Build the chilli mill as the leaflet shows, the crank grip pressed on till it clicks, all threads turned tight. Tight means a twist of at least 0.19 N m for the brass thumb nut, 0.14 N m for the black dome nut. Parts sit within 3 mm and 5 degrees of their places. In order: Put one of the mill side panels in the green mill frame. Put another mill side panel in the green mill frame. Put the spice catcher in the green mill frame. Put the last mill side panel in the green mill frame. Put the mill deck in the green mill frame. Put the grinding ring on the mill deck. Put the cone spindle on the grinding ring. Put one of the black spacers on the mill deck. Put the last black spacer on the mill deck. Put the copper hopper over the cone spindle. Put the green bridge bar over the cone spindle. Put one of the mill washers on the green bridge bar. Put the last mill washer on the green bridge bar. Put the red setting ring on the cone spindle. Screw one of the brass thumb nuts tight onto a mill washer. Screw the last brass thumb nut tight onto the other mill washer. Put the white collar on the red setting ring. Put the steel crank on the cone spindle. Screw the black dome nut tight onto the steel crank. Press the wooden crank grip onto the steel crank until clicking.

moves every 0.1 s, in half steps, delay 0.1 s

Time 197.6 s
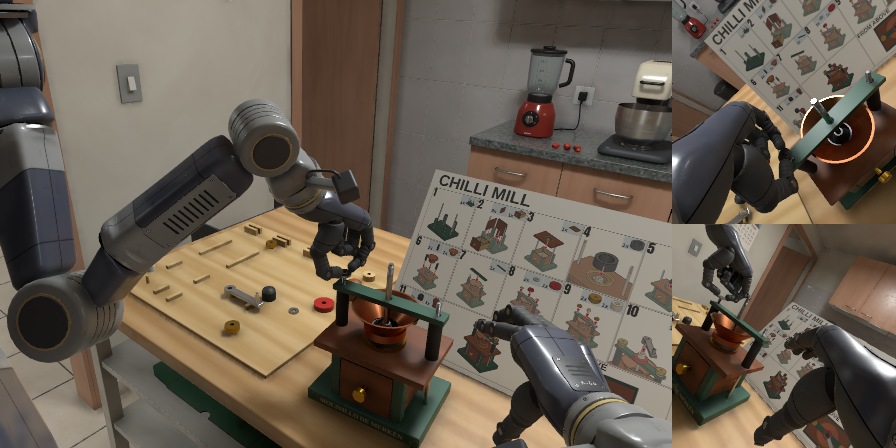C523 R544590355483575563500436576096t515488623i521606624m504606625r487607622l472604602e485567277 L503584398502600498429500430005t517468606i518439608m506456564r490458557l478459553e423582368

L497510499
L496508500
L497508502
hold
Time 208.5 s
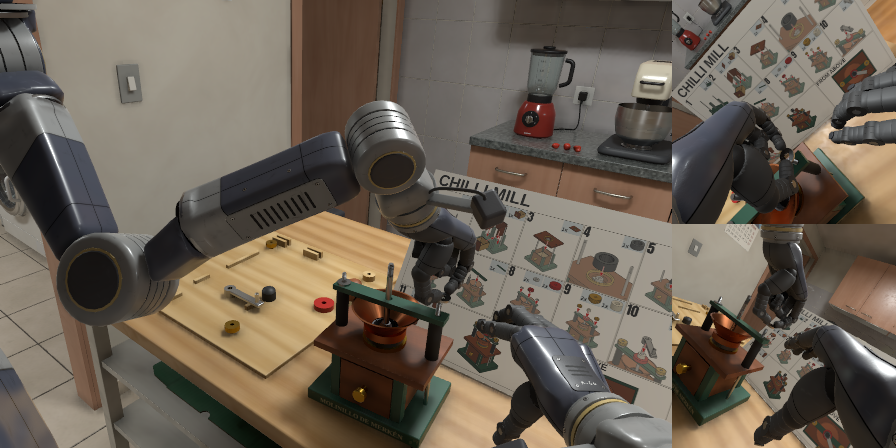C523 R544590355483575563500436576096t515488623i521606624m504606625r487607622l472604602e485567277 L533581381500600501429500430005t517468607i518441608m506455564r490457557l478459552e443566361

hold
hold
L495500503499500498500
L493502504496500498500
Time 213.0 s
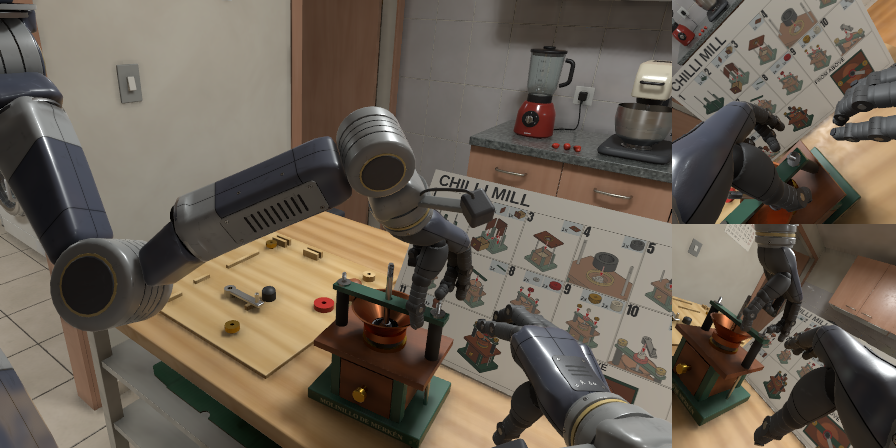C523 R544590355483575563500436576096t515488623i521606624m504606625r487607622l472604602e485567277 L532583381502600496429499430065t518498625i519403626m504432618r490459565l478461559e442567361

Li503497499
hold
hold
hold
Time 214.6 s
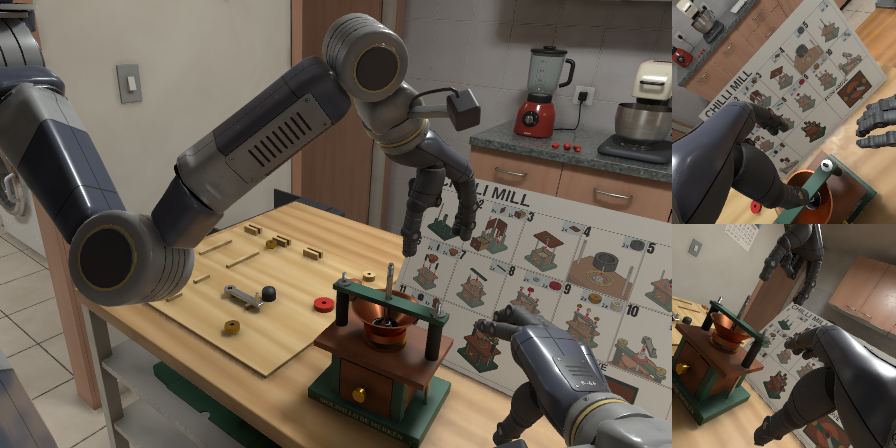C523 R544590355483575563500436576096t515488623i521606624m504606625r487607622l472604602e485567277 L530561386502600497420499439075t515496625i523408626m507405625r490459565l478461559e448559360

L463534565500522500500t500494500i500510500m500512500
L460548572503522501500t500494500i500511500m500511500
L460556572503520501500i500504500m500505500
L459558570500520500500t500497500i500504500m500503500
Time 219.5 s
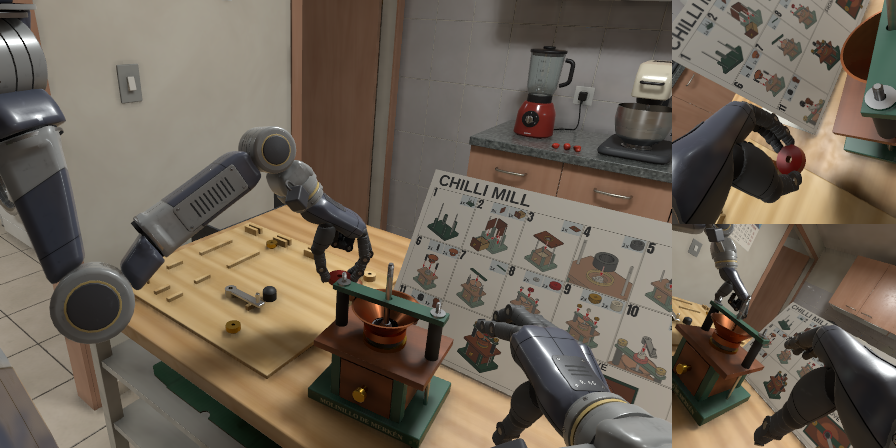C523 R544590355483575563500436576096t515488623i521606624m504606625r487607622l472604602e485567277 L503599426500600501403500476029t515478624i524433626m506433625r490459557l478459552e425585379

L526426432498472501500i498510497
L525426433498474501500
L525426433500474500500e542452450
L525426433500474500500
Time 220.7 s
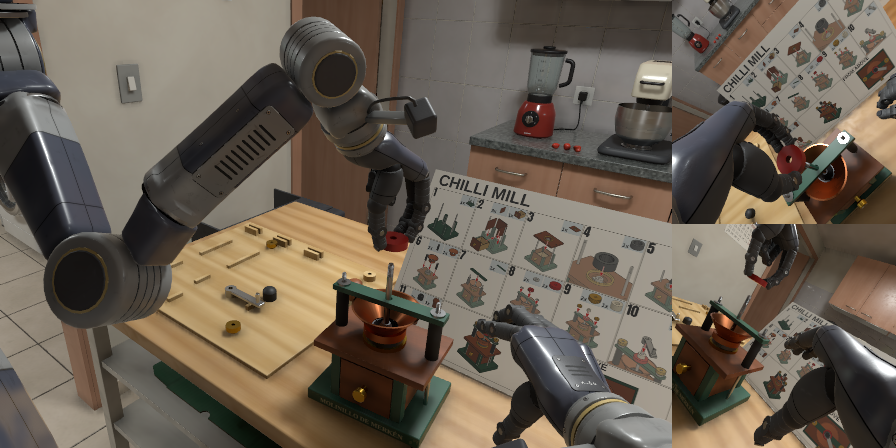C523 R544590355483575563500436576096t515488623i521606624m504606625r487607622l472604602e485567277 L518564388500600501428500430029t515478625i524434626m506433625r490457556l478458551e442565358

hold
hold
hold
L497504502
L498508504
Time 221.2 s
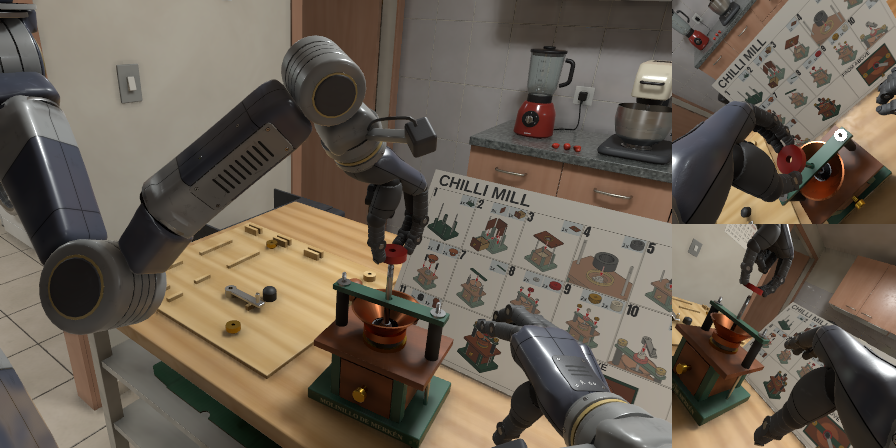C523 R544590355483575563500436576096t515488623i521606624m504606625r487607622l472604602e485567277 L518567388499600501429500430030t515478625i524433626m506433625r490457556l478458551e440567359

L498508504499500498500
L498508504
L499508503
L498508501
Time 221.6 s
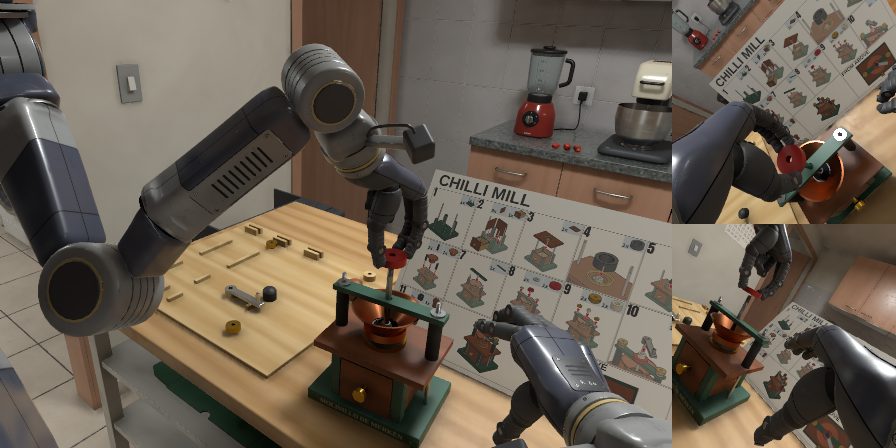C523 R544590355483575563500436576096t515488623i521606624m504606625r487607622l472604602e485567277 L518569389500600501429500430030t515478625i524433626m506433625r490457556l478458551e440568360

L497508502
L497508502502500499500
hold
hold
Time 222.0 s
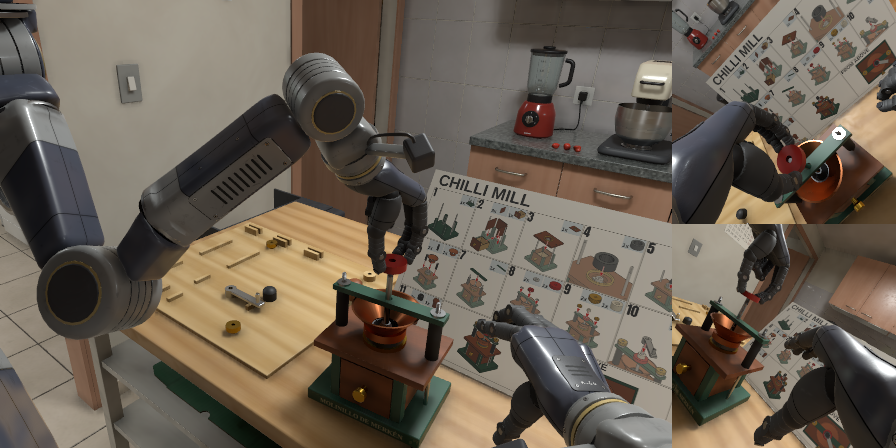C523 R544590355483575563500436576096t515488623i521606624m504606625r487607622l472604602e485567277 L518572389500600501429501430030t515478625i524433626m506433625r490457556l478458551e439569360

Lt500488497
hold
L496502500
L496516500
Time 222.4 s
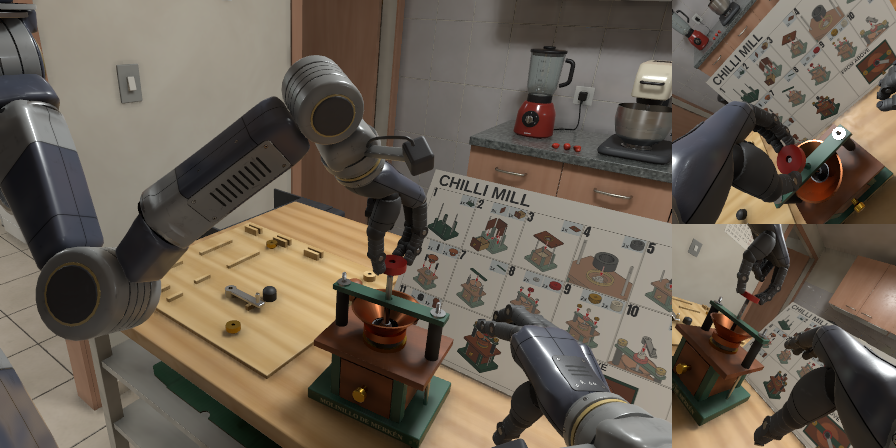C523 R544590355483575563500436576096t515488623i521606624m504606625r487607622l472604602e485567277 L518572389500600501429501430030t515478625i524433626m506433625r490457556l478458551e438569360

L497532502
L497542502
L497544502
L497532502t502488498
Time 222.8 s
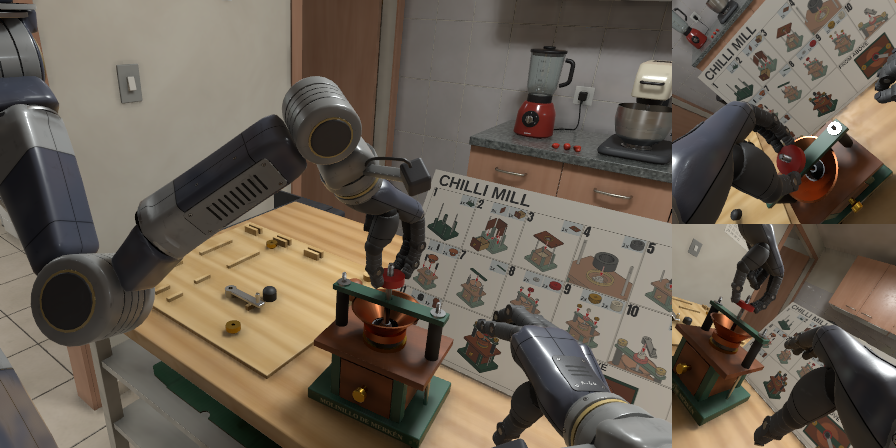C523 R544590355483575563500436576096t515488623i521606624m504606625r487607622l472604602e485567277 L518578389500600501429501430029t514478624i524433626m506433625r490457556l478458551e435572362

L497518499t502491499i499506499m500503499
L497508499t501497500i500502500m500501500
Lt500501500i500499500m500499500
Lt499502500i500498500m500498500
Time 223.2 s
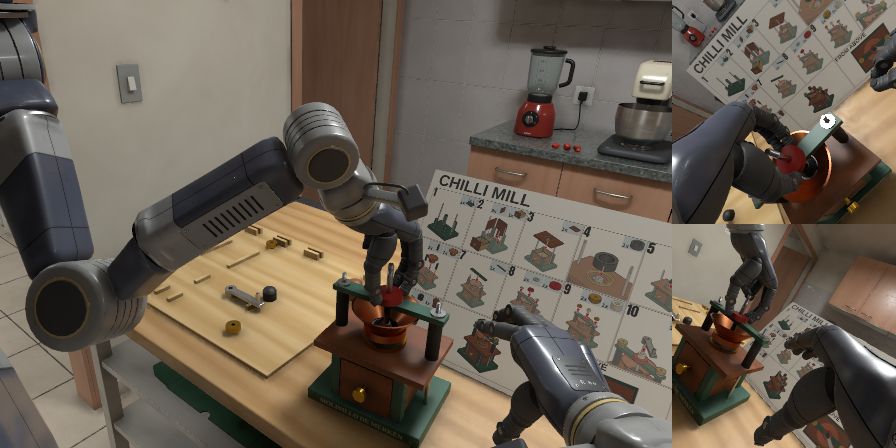C523 R544590355483575563500436576096t515488623i521606624m504606625r487607622l472604602e485567277 L518583389500600501429501430030t514478625i524433626m506433625r490457556l478458551e433575363

Lt500503500i500497500m500496500
Lt500504500i500496500m500495500
Lt500505500i500491500m500492500r500502503l500501501
Lt501503500r500501503l501502505
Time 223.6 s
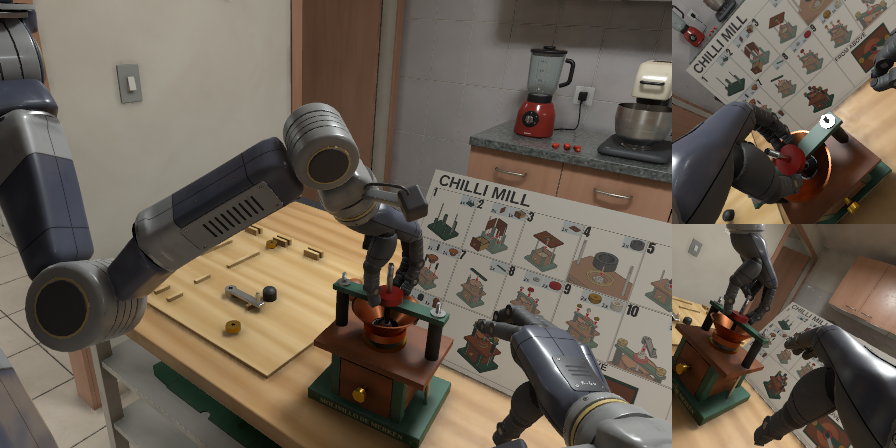C523 R544590355483575563500436576096t515488623i521606624m504606625r487607622l472604602e485567277 L518583389500600501429501430037t514482625i524430626m506429625r490457556l478458551e433575363

Lt501501500r500502506l500501504
Lr500501503l500501503
Lr500500502l500500502
Lr500500502
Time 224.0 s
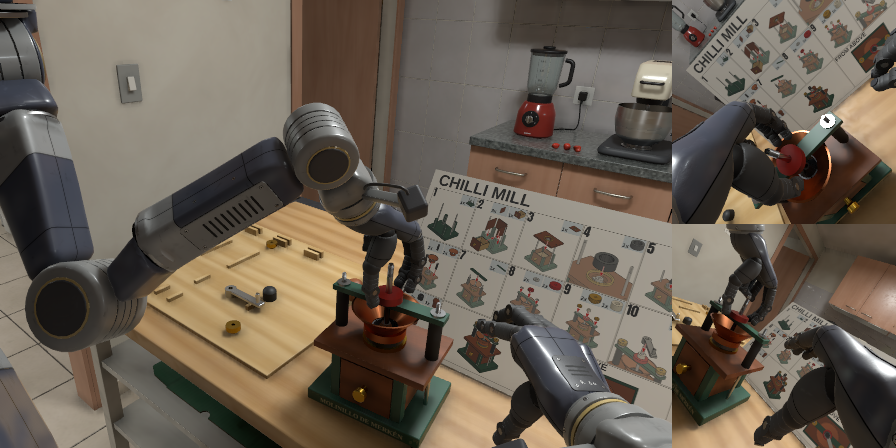C523 R544590355483575563500436576096t515488623i521606624m504606625r487607622l472604602e485567277 L518583389500600501429501430047t515484625i524422626m506423625r490459562l478460556e433575363

Ll501500502
Lr500500502
Lr500500502l501500502
L497494502r500500502
L497474502e513484487
L497452502r500501501l500501501
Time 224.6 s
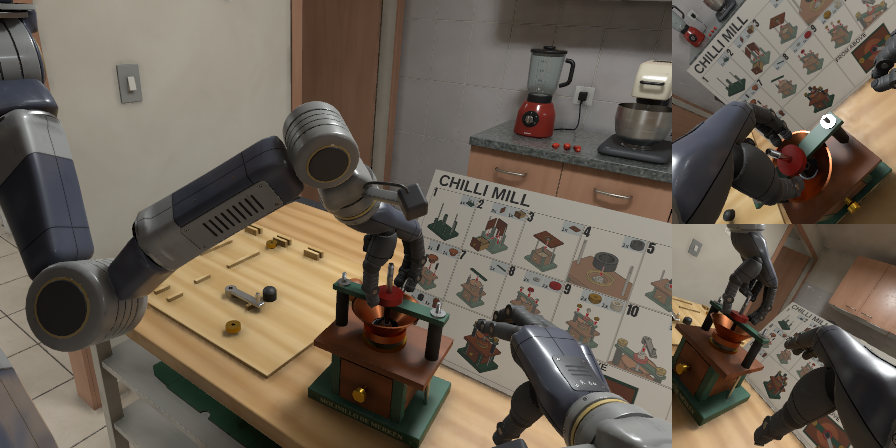C523 R544590355483575563500436576096t515488623i521606624m504606625r487607622l472604602e485567277 L518582389500600501429501430047t515484625i524422626m506423625r490459565l479460559e433575363

L497434499r500501501
L498424501
L498430501
L497444502
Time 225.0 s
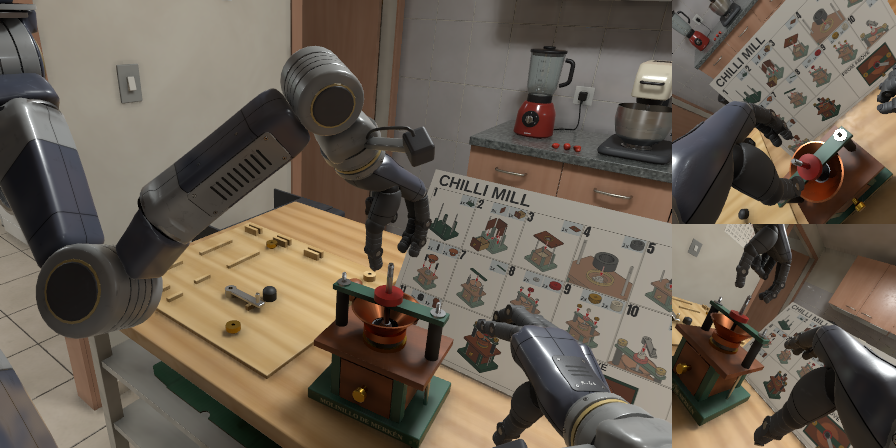C523 R544590355483575563500436576096t515488623i521606624m504606625r487607622l472604602e485567277 L518570389500600501429501430047t515484625i524422626m506423625r490460566l478461560e439568359

L497468502
L497488502
hold
hold
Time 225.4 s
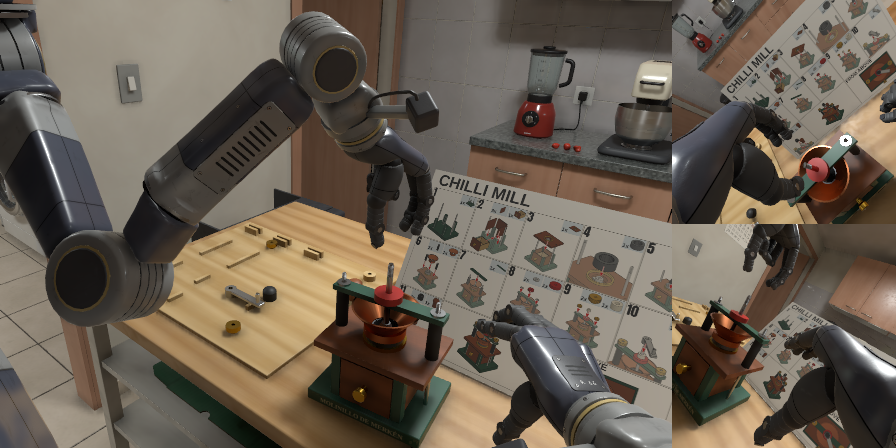C523 R544590355483575563500436576096t515488623i521606624m504606625r487607622l472604602e485567277 L518562389500600501429501430047t515484625i524422626m506423625r490460566l478461560e443564358

hold
hold
hold
L498502501
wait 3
L497498502
L497496507502500499500
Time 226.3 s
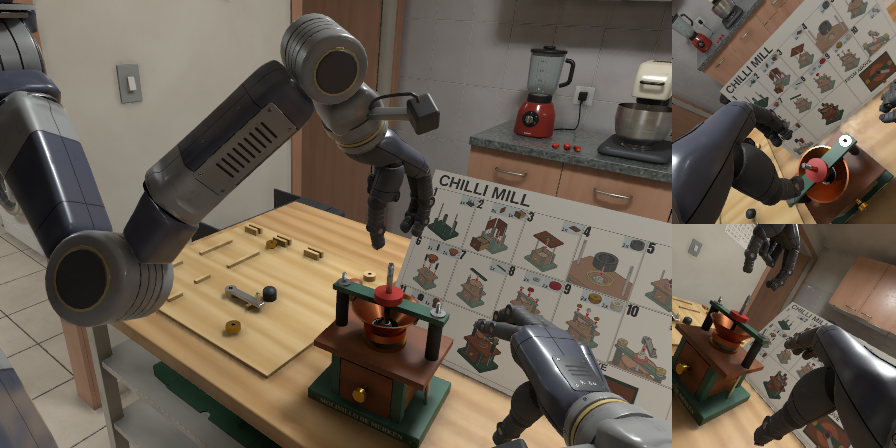C523 R544590355483575563500436576096t515488623i521606624m504606625r487607622l472604602e485567277 L518562389500600501429501430047t515484625i524422626m506423625r490460566l478461560e443564358

L499490517503500498500
L499484529507498496500
L499478536512498493500e510510527
L498476546514498492500e510516539
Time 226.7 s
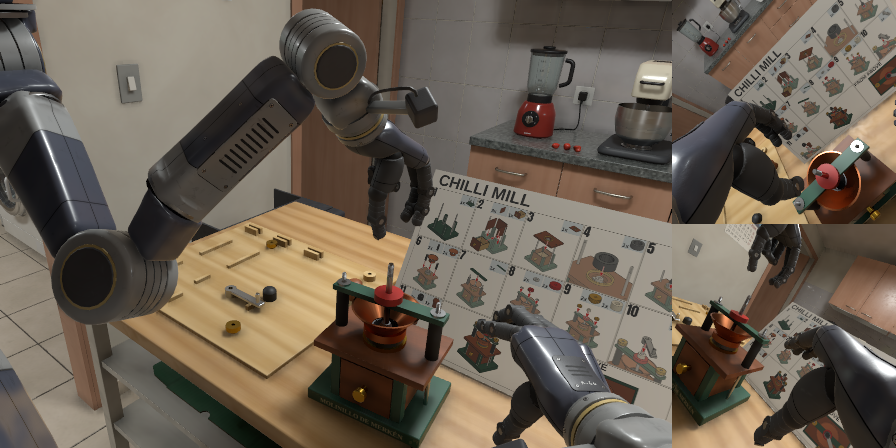C523 R544590355483575563500436576096t515488623i521606624m504606625r487607622l472604602e485567277 L519560393503600506429506430047t515484625i524422626m506423625r490460566l478461560e444564359

L496472554515500491500e512516542
L494466560519500488500e510518548
L492464564523500488500e507522554
L488462564526500489500e504522561
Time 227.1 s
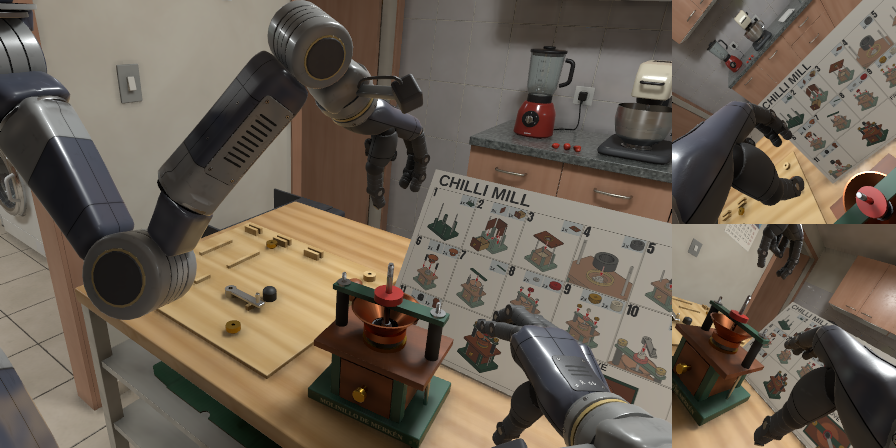C523 R544590355483575563500436576096t515488623i521606624m504606625r487607622l472604602e485567277 L519553406510598519431521431047t515484625i524422626m506423625r490460566l478461560e446568369

L483462564529502489500e500524566
L479464562530504491500e495524569
L476466557531504493500e490524572
L473470552533506496500e484524573
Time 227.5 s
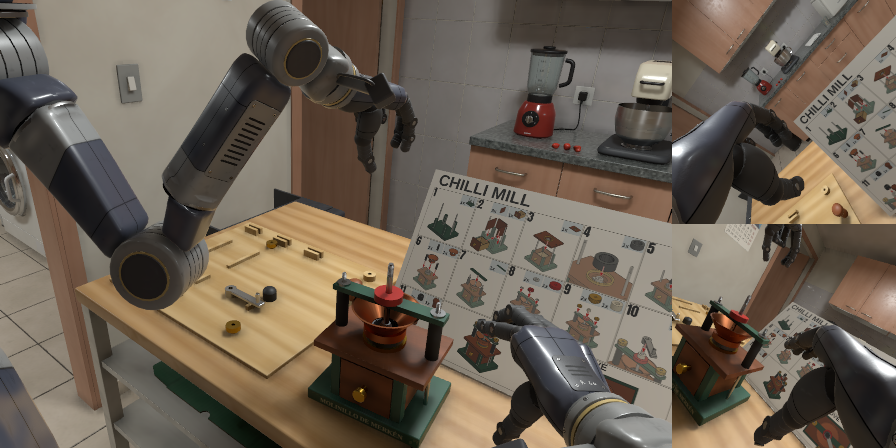C523 R544590355483575563500436576096t515488623i521606624m504606625r487607622l472604602e485567277 L516545421518590540432540439047t515484625i524422626m506423625r490460566l478461560e446573383

L471478544534508498500e477526573
L470484535528510499500e471522572
L476490526518510498500e473514571
L484498519506508494500e476508569
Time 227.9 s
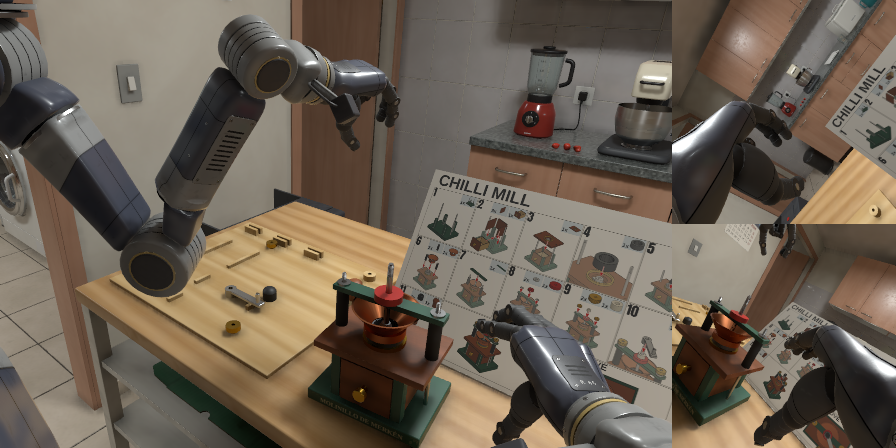C523 R544590355483575563500436576096t515488623i521606624m504606625r487607622l472604602e485567277 L511540429521579557429553453047t515484625i524422626m506423625r490460566l478461560e441578399

L489508516495508491500e478504567
L491514512489508493500e476500569
L490522511485506495500e474496568
L485528509485506498500e470496565
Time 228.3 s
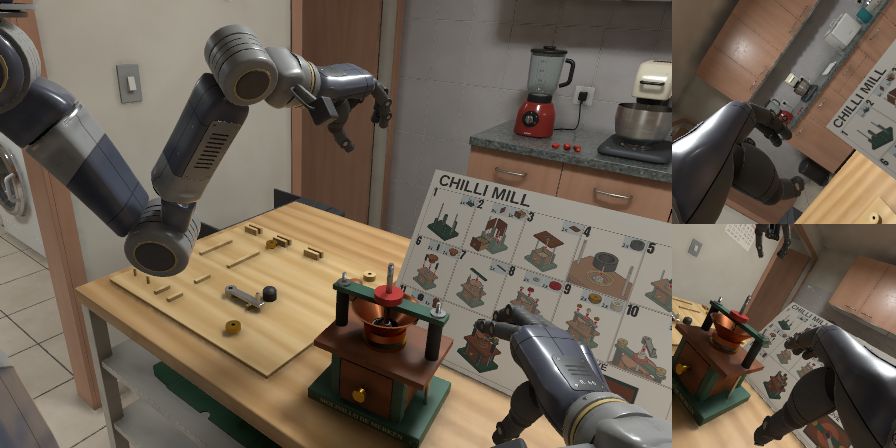C523 R544590355483575563500436576096t515488623i521606624m504606625r487607622l472604602e485567277 L509541433529579555429556457047t515484625i524422626m506423625r490460566l478461560e436579414

L479536508484506501500e463496562
L475542506482506504500e458494558
L472548503481504507500e454492552
L466554502480502510500e453494545
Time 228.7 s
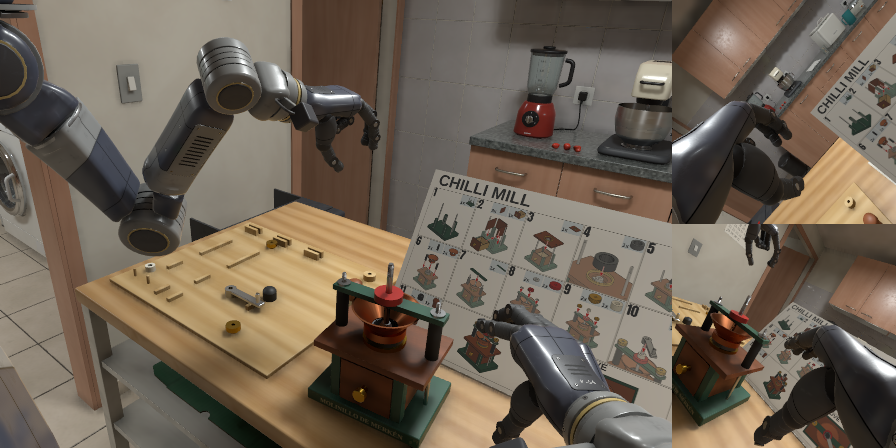C523 R544590355483575563500436576096t515488623i521606624m504606625r487607622l472604602e485567277 L505551434530586541426549453047t515484625i524422626m506423625r490460566l478461560e427578428

L462558502480500513500e452494541
L458558500481500514500e452494537
L455556499481498514500e452494532
L453554496479498515500e453494527
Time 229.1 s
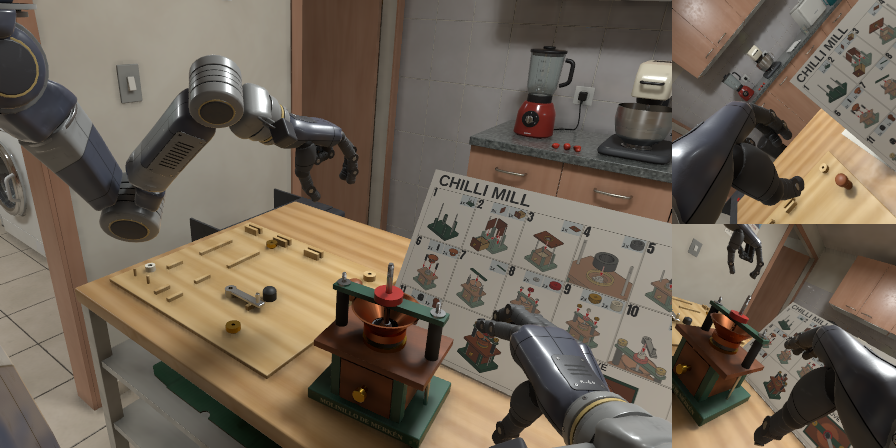C523 R544590356483575563500436576096t515488623i521606624m504606625r487607622l472604602e485567277 L496565434522593528422534447047t515484625i524422626m506423625r490460566l478461560e416577437

L452552494479496515500e455494523
L453550492481496514500e458494519
L455544492482496513500e462494514
L459538490484496512500e467494511
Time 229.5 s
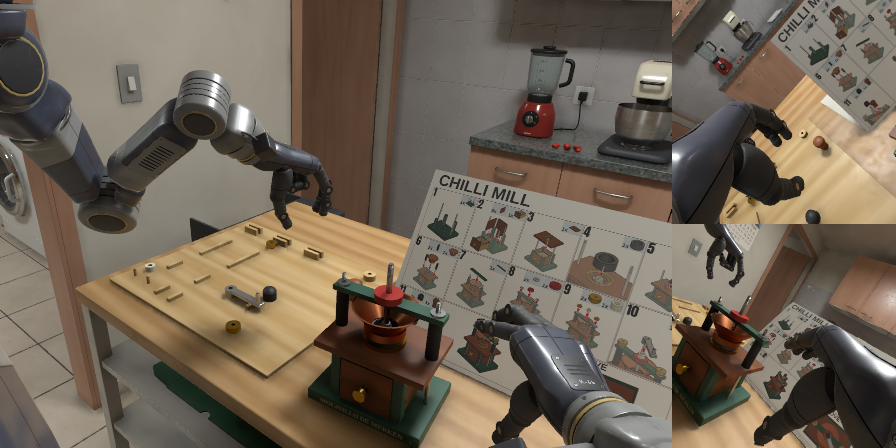C523 R544590356483575563500436576096t515488623i521606624m504606625r487607622l472604602e485567277 L486577432511598514421517441047t515484625i524422626m506423625r490460566l478461560e405577441

L461534491486496511500e472494508
L466528490487496510500e475496506
L471522492489496509500e482496504
L477516493493496507500e488496503
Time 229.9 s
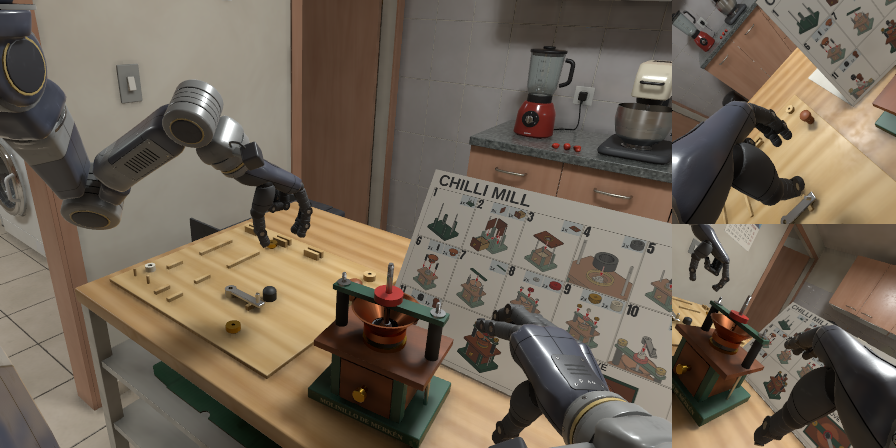C523 R544590356483575563500436577096t515488623i521606624m504606625r487607622l472604602e485567277 L478584429503600503422504437047t515484625i524422626m506423625r490460566l478461560e397576443

L485510495495498503500e492498502
L491504496497500502500
hold
hold
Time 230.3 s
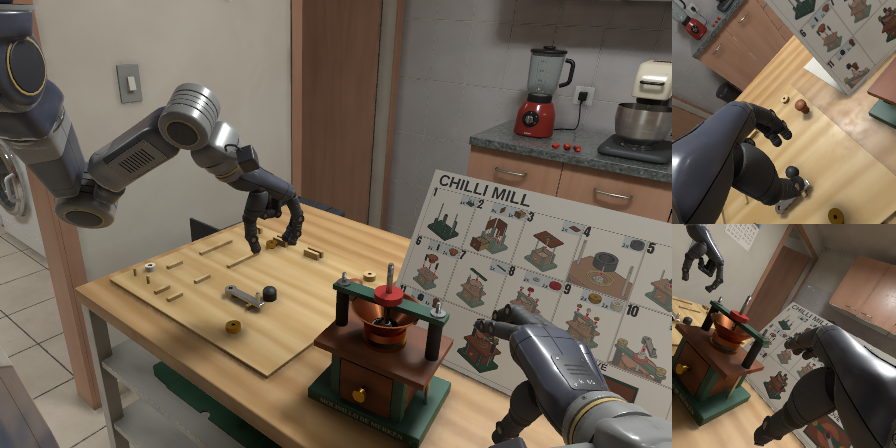C523 R544590356483575563500436577096t515488623i521606624m504606625r487607622l472604602e485567277 L475586428500600500423500436047t515484625i524422626m506423625r490460566l478461560e395576443

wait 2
L480520498t500494500i499506500m500505500
L460544499
L444558497m500505500e404506465
L440564494t500495499i500503499e395482485
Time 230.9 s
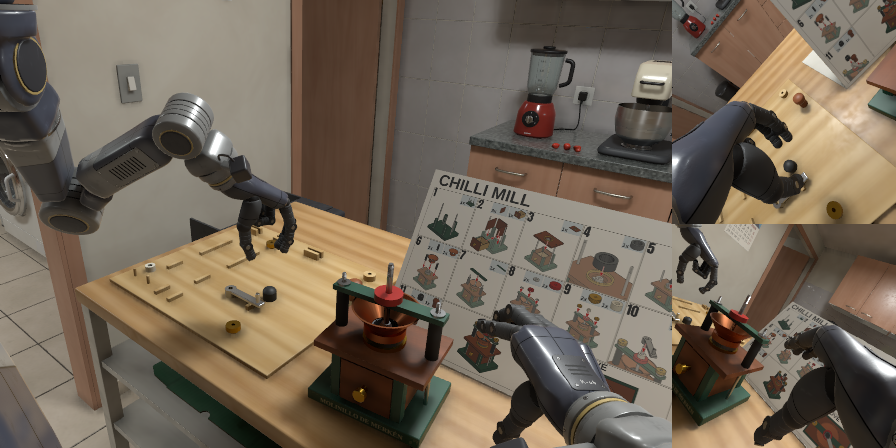C523 R544590356483575563500436577096t515488623i521606624m504606625r487607622l472604602e485567277 L471591428500600500423500436039t515480625i523427626m506426625r490460566l478461560e387578439

L440566494t500500499m500501500e403452515
L443562495t500499500i501500500e424432537
L453552496t500501500i500499500e450434540
L465538496498498501500e473450533
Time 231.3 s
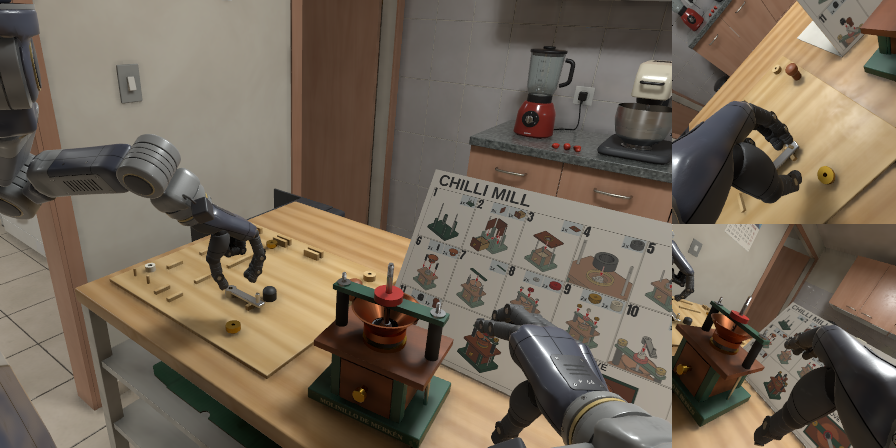C523 R544590355483575563500436576096t515488623i521606624m504606625r487607622l472604602e485567277 L460603427500600500423501436033t515477624i523430625m506428625r490460566l478461560e366568441

L479518496e490474518
hold
hold
hold
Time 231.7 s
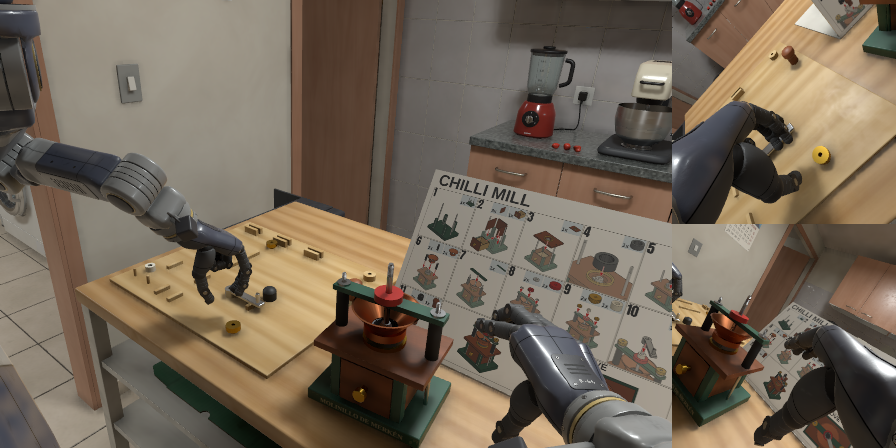C523 R544590356483575563500436577096t515488623i521606624m504606625r487607622l472604602e485567277 L453610427500600500424500435034t515478624i523428625m506428625r490460566l478461560e362562446

L499500498
hold
L505510492e515500509
L515528482e541500524
L520540476e556502529
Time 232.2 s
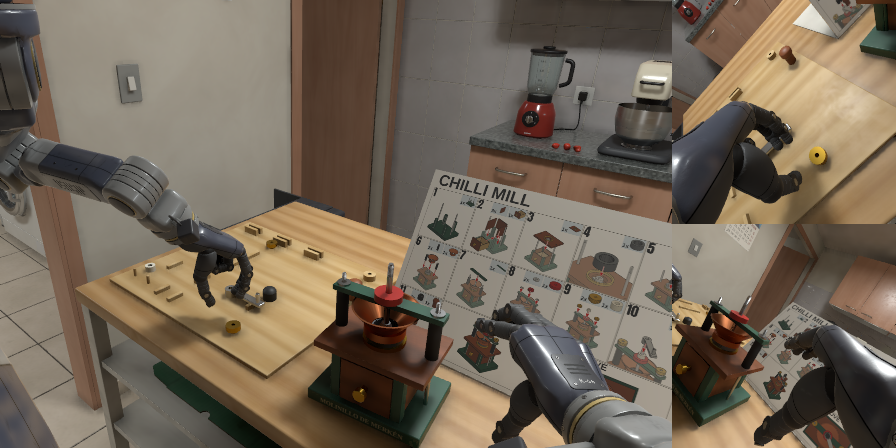C523 R544590356483575563500436577096t515488623i521606624m504606625r487607622l472604602e485567277 L454611426500600500424500436034t515478624i523428625m506428625r490460566l478461560e363562447

L519544481e545508517
L510538487t500496500i500504500m500505500e525512503
L504530491e511512495
L500518496t500496500i500504500m500505500
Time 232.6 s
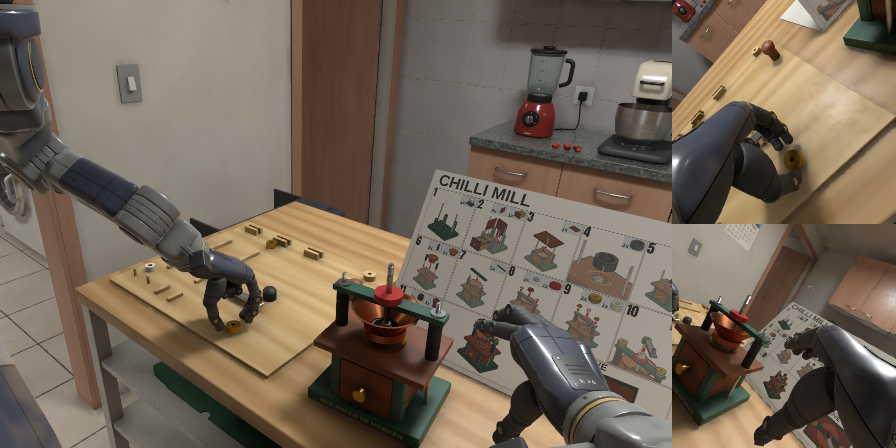C523 R544590356483575563500436577096t515488623i521606624m504606625r487607622l472604602e485567277 L458621422500600500424500436030t515476624i523430625m506431625r490460566l478461560e373563450

Lt500497500i500504500m500505500
Lt500497500i500504500m500505500
Lt500497500i500504500m500505500
Lt500496500i500504500m500505500
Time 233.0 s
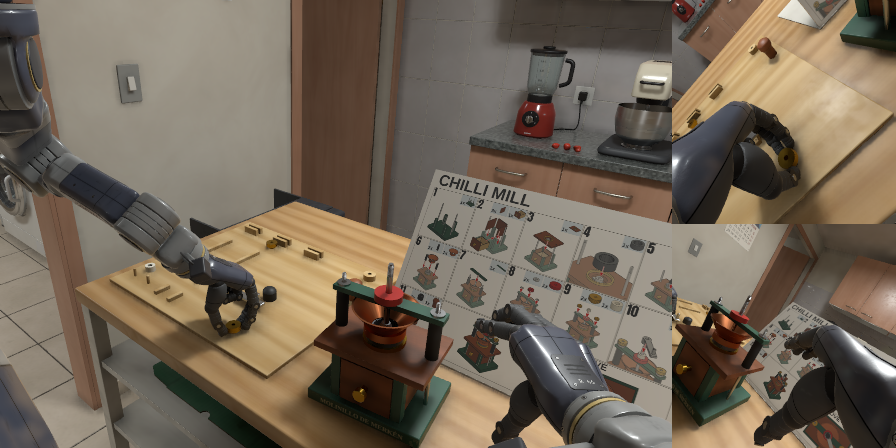C523 R544590356483575563500436577096t515488623i521606624m504606625r487607622l472604602e485567277 L458623422500600500423500436021t515472624i523435625m506437626r490460566l478461560e373564450

Lt500501500i500504500m500501500
Li500505500m500500499
Lt500495499i500501500m500503499
Lt501488497i500502499m500506498r500500498l501499498
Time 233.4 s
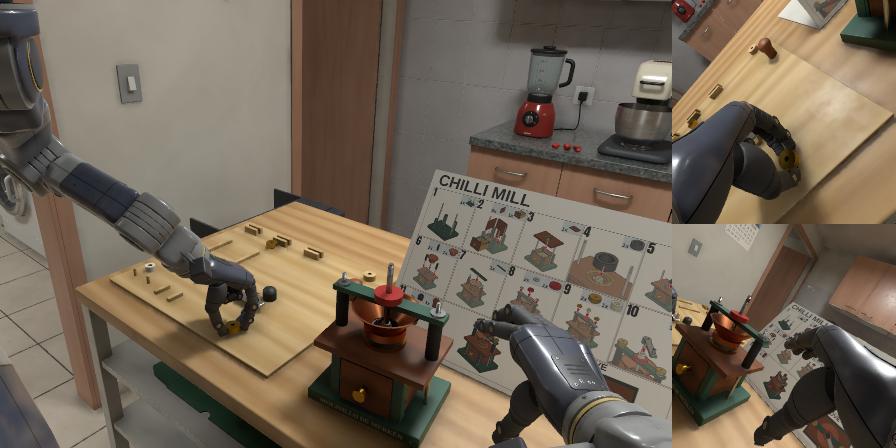C523 R544590356483575563500436577096t515488623i521606624m504606625r487607622l472604602e485567277 L458623422500600500423500436020t515474625i524439626m506438626r490460566l478461560e373564450

Lt501487497r500500497
Li499503498l501499497
Li499505499m500506498r500500497
Lr500500497l501500498
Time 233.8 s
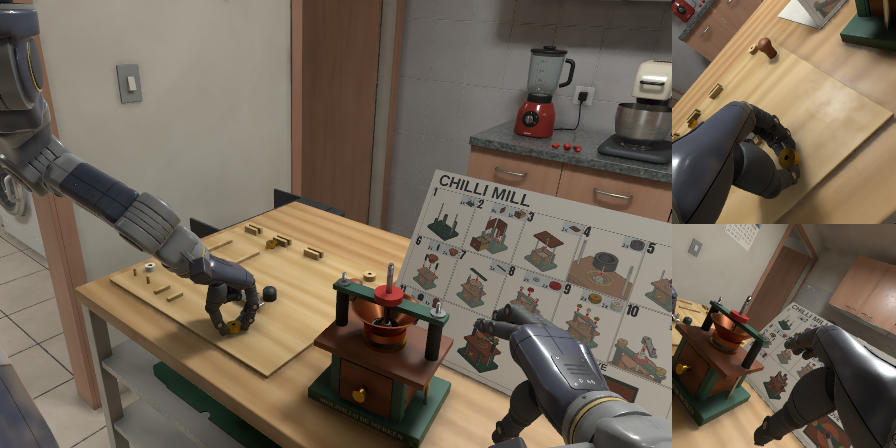C523 R544590356483575563500436577096t515488623i521606624m504606625r487607622l472604602e485567277 L458623422500600500423500436017t516471624i524438625m506439626r490460563l479460557e373564450

Lt500489498i499505499l500500498
Lr500500497l500500498
Lt501488497m500507497l500500498
L499500498i499505498r500499497l500499498
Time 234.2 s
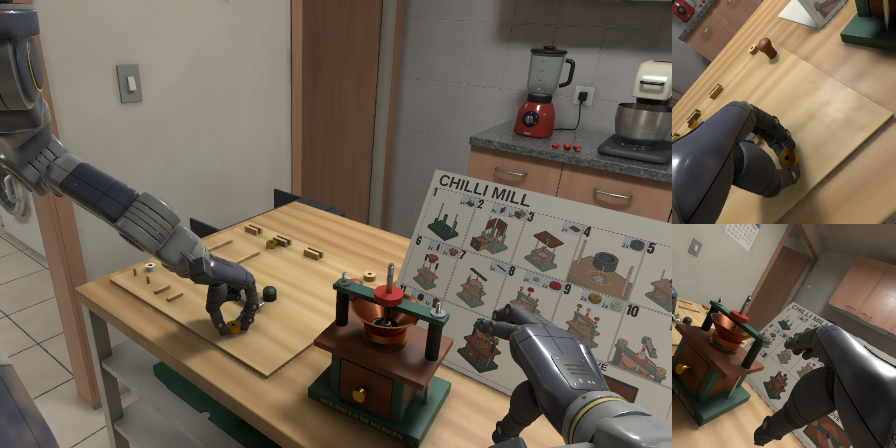C523 R544590356483575563500436577096t515488623i521606624m504606625r487607622l472604602e485567277 L458623422500600500423500436017t515471624i524438625m506439626r490460561l479460555e373564450

Ll500499498
Lr500499498l500499498
Lt500487496r500499498
Ll500499499
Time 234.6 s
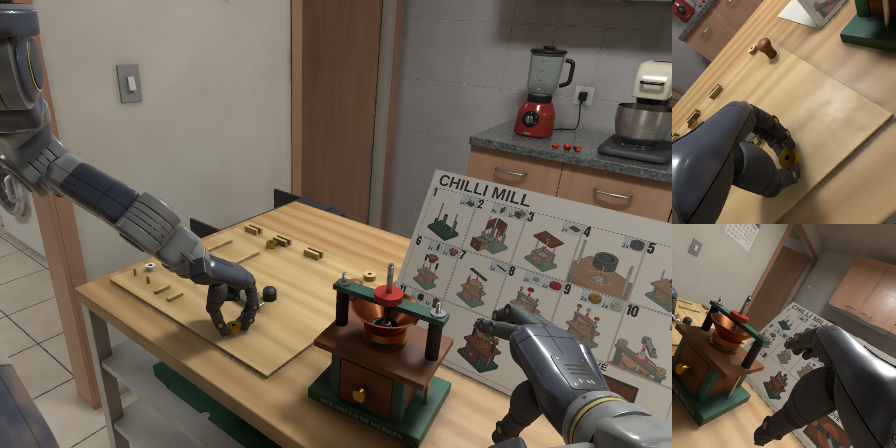C523 R544590356483575563500436577096t515488623i521606624m504606625r487607622l472604602e485567277 L459623422500600500423500436017t516471624i523438625m507439625r490459557l478459552e373564450

Ri499500500m500493500r500499500 Lr500499499l500499499
Ri497500500m500467494r500480501l501492504
Ri495500500m501445473r501448487l503463506
Ri495500500m502449457r502437457l507439486
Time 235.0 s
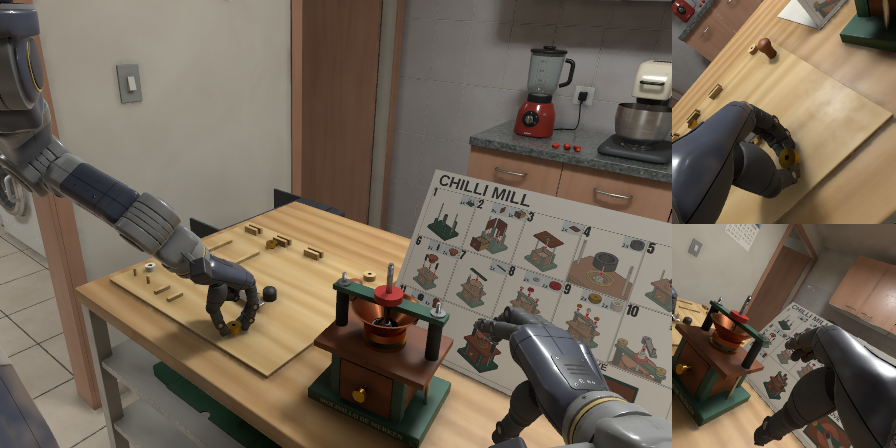C523 R544590356483575563500436577092t515488623i519606624m504584623r487594623l472599605e485567277 L459623422500600500423500436017t516471624i523438625m507439625r490458556l478458551e373564450

Rm502472461r502458447l506446460
Rm501491478r502486461l505473456
Rm500497491r501499487l501496474
Rm500500494r500500498l500500491
